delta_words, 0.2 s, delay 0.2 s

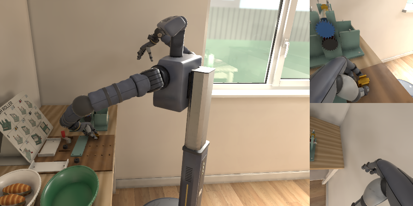R -61 314 1797, 0 100 0, -87 0 50, 96, tips 15 -12 123, 21 106 124, 4 106 125, -13 107 122, -28 104 102. L -329 703 1302, 61 79 3, 5 0 -100, 10, tips 15 -29 125, 15 -65 126, 6 -43 75, -10 -40 66, -21 -39 59. Base. Camera 731, 1 34 94, 100 -4 0

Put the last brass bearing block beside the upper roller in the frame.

R right 0t500500500 L up 7 tipleft 3 close 10t502481494i504520493m500500495r500500496l501500497 B500500500
